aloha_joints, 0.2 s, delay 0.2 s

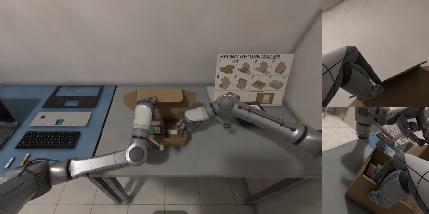R joints 38 52 -49 111 98 -52 -49, 530 -114 65, -1 26 -96, -5 96 26, 5, tips 17 39 134, 26 60 135, 6 60 136, -12 46 60. L joints 30 33 -69 107 -77 -68 109, 580 29 222, 94 -21 -26, -27 -1 -96, 0, tips 16 -38 135, 18 -57 136, 7 -48 68, -11 -46 60. Torso joints 761. Base. Head 0 47. Camera 133 -1 659, 68 0 -73, 0 -100 0
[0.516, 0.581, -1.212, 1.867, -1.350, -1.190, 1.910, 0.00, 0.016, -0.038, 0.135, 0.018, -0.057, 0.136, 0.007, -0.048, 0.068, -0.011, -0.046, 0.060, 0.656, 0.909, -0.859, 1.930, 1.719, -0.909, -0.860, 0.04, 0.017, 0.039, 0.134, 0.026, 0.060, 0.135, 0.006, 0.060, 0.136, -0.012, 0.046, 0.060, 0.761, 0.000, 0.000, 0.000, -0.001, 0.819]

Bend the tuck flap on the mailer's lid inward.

[0.491, 0.575, -1.224, 1.841, -1.382, -1.196, 1.941, 0.09, 0.015, -0.030, 0.133, 0.017, -0.069, 0.133, 0.007, -0.047, 0.074, -0.011, -0.044, 0.065, 0.653, 0.905, -0.862, 1.924, 1.718, -0.908, -0.864, 0.00, 0.014, 0.056, 0.128, 0.024, 0.051, 0.132, 0.006, 0.050, 0.131, -0.012, 0.046, 0.060, 0.761, 0.000, 0.000, 0.000, -0.001, 0.819]
